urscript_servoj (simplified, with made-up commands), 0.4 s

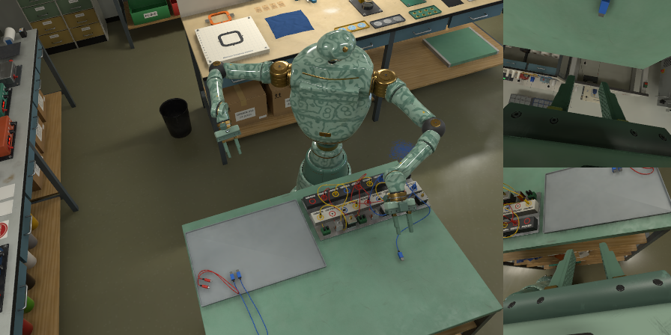R joints 86 92 -82 117 -93 53 -29, 460 -375 241, 57 41 -71, 58 -81 0, 40. L joints 86 49 -95 83 48 -67 -81, 678 388 173, 76 31 -58, -39 92 0, 40. Torso joints 389. Base. Camera 1621 145 1640, -60 -23 -77, -25 96 -9
right: servoj([1.5002, 1.6109, -1.4236, 2.0427, -1.6251, 0.9300, -0.5108])
right: rq_move(163)
left: servoj([1.5030, 0.8579, -1.6494, 1.4518, 0.8440, -1.1618, -1.4200])
left: rq_move(163)
set_torso([0.389])
set_base([0.000, 0.000, 0.0000])

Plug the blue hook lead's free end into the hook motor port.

right: servoj([1.5001, 1.6119, -1.4239, 2.0433, -1.6244, 0.9288, -0.5111])
left: servoj([1.3512, 0.7811, -1.6656, 1.2946, 0.6602, -1.0290, -1.3273])
set_base([0.000, 0.000, -0.0005])
